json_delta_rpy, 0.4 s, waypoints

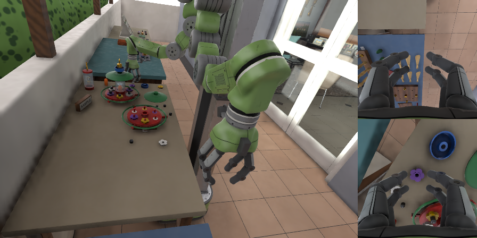R 349 -388 52, 0 0 -100, -66 75 0, 40, tips 19 -28 146, 18 28 147, -18 28 146, -18 -28 146. L 134 654 269, 0 0 -100, -100 3 0, 36, tips 18 26 146, 18 -26 146, -18 -26 146, -18 26 146. Base. Camera 333 938 611, -22 -81 -54, -97 18 13

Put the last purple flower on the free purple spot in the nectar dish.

{"right": {"position": {"x": 1.0, "y": 0.4, "z": -35.6}, "rotation": {"roll": -0.1, "pitch": 0.0, "yaw": 9.2}, "thumb": {"thumb_x": 0.0, "thumb_y": 0.7, "thumb_z": -0.1}, "index": {"index_x": 0.0, "index_y": 0.1, "index_z": -0.1}, "middle": {"middle_x": 0.0, "middle_y": 0.1, "middle_z": -0.1}, "ring": {"ring_x": 0.0, "ring_y": 0.5, "ring_z": -0.1}}, "left": {"position": {"x": 0.0, "y": 0.2, "z": -0.1}, "rotation": {"roll": 0.0, "pitch": -0.1, "yaw": 0.0}, "thumb": {"thumb_x": 0.0, "thumb_y": 0.1, "thumb_z": 0.0}, "index": {"index_x": 0.0, "index_y": 0.2, "index_z": 0.1}, "middle": {"middle_x": 0.0, "middle_y": 0.2, "middle_z": 0.1}, "ring": {"ring_x": 0.0, "ring_y": -0.2, "ring_z": 0.1}}, "base": {"forward": -0.1, "left": 0.1, "turn_left": 0.0}}
